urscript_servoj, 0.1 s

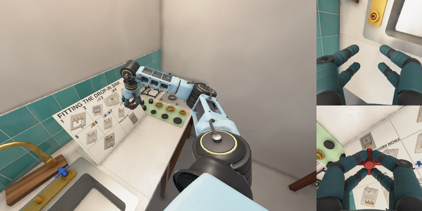R joints 67 68 -53 96 -108 95 137, 526 -404 1067, 25 -9 -97, 41 91 2, 3, tips 19 -9 131, 19 10 131, -19 10 131, -19 -10 130. L joints 96 75 -92 134 -111 79 -101, 454 251 1056, 46 2 -89, -85 -30 -44, 34, tips 18 25 131, 19 -25 131, -19 -25 131, -19 25 131. Torso joints 746. Base. Head -54 38. Camera 104 -71 1460, 46 -64 -61, -81 -59 0
servoj([1.1691, 1.1836, -0.9330, 1.6823, -1.8819, 1.6539, 2.3939]) # right
rq_move(248) # right
set_thumb([0.019, -0.009, 0.131]) # right
set_index([0.019, 0.010, 0.131]) # right
set_middle([-0.019, 0.010, 0.131]) # right
set_ring([-0.019, -0.010, 0.130]) # right
servoj([1.6679, 1.3007, -1.6066, 2.3324, -1.9376, 1.3768, -1.7619]) # left
rq_move(177) # left
set_thumb([0.018, 0.025, 0.131]) # left
set_index([0.019, -0.025, 0.131]) # left
set_middle([-0.019, -0.025, 0.131]) # left
set_ring([-0.019, 0.025, 0.131]) # left
set_torso([0.746])
set_base([0.000, 0.000, 0.0000])
set_head([-0.9425, 0.6556])

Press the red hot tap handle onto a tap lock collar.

servoj([1.1642, 1.2017, -0.9283, 1.7036, -1.8728, 1.6513, 2.3992]) # right
rq_move(255) # right
set_thumb([0.019, -0.001, 0.127]) # right
set_index([0.019, -0.004, 0.125]) # right
set_middle([-0.019, -0.002, 0.126]) # right
set_ring([-0.019, 0.002, 0.126]) # right
servoj([1.6716, 1.3111, -1.6036, 2.3511, -1.9376, 1.3821, -1.7551]) # left
rq_move(178) # left
set_thumb([0.019, 0.025, 0.132]) # left
set_base([-0.011, -0.002, 0.0000])
set_head([-0.9402, 0.6561])
